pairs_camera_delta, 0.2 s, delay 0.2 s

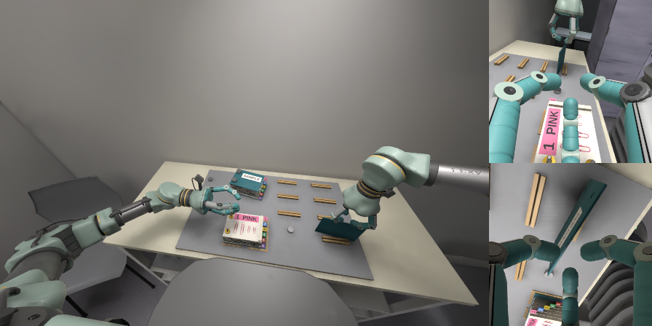R 332 185 535, 0 75 67, -30 64 -71, 25, tips 0 -21 132, 18 10 132, -18 10 132. L -29 135 539, 99 10 -11, -11 3 -99, 25, tips 0 21 147, 18 -10 146, -18 -10 146. Base. Camera 630, 0 -75 -67

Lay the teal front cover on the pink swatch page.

R: position x=-1 y=+8 z=+6 rotation rx=+0.0 ry=-0.7 rz=-0.3 grip=-1 thumb thumb_x=+0 thumb_y=+0 thumb_z=+0 index index_x=+0 index_y=+0 index_z=+0 middle middle_x=+0 middle_y=+0 middle_z=+0 | L: position x=-1 y=+0 z=+0 thumb thumb_x=+0 thumb_y=+0 thumb_z=+0 index index_x=+0 index_y=+0 index_z=+0 middle middle_x=+0 middle_y=+0 middle_z=+0 | base forward=+0 left=+0 turn_left=+0.0
